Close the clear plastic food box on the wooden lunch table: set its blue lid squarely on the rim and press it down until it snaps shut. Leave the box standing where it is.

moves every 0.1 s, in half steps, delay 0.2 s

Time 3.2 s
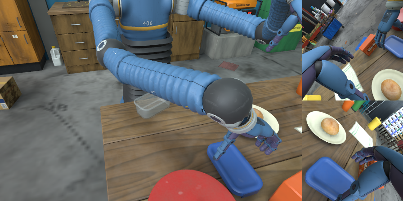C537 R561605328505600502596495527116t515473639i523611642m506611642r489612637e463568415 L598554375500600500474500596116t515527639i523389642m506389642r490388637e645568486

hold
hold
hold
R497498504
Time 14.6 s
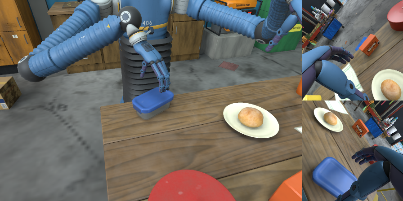C537 R501588404504600497566495425116t515473639i523611642m506611642r489612638e373590429 L598554375500600500474500596116t515527639i523389642m506389642r490388637e645568486

R499458523
R499476514
hold
hold
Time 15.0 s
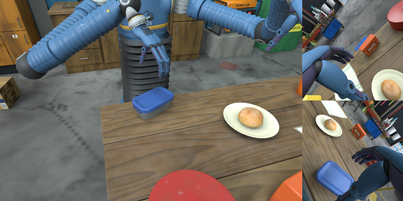C537 R501579409504600497566495425116t515473639i523611642m506611642r489612638e375586426 L598554375500600500474500596116t515527639i523389642m506389642r490388637e645568486

hold
hold
hold
hold
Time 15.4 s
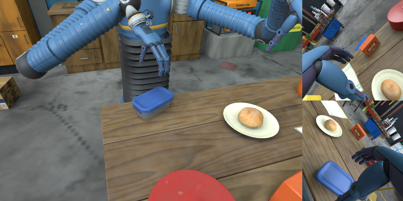C537 R501579409504600497566495425116t515473639i523611642m506611642r489612638e375586426 L598554375500600500474500596116t515527639i523389642m506389642r490388637e645568486

hold
hold
hold
hold
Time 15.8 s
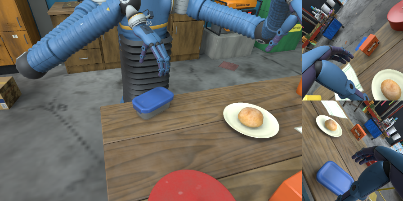C537 R501579409504600497566495425116t515473639i523611642m506611642r489612638e375586426 L598554375500600500474500596116t515527639i523389642m506389642r490388637e645568486

done
